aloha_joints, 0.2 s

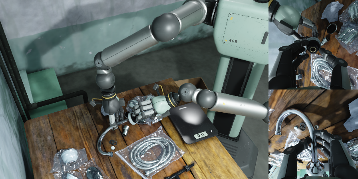R joints 109 2 129 89 63 13 -16, 544 -424 69, 11 22 -97, -94 -30 -17, 11, tips 0 -15 144, 23 10 146, 0 14 146, -23 11 146. L joints 44 -5 -66 87 -32 -44 77, 503 -330 127, 39 -73 -56, -58 28 -77, 41, tips 0 27 145, 23 -21 145, 0 -32 147, -23 -19 145. Torso joints 682. Camera 1275 13 1111, -65 -31 -70, -42 91 -1
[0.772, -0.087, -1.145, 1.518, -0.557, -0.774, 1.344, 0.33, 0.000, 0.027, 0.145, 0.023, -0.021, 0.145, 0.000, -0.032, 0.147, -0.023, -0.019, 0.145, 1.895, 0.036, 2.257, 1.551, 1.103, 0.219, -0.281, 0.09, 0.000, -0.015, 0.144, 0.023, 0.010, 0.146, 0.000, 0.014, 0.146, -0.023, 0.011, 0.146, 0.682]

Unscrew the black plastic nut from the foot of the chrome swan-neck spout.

[0.933, -0.048, -1.312, 1.524, -0.532, -0.705, 1.087, 0.35, 0.000, 0.030, 0.145, 0.023, -0.026, 0.146, 0.000, -0.031, 0.147, -0.023, -0.026, 0.146, 1.894, 0.042, 2.258, 1.540, 1.110, 0.232, -0.275, 0.00, 0.000, 0.003, 0.136, 0.023, 0.006, 0.144, 0.000, -0.008, 0.134, -0.023, -0.005, 0.137, 0.681]
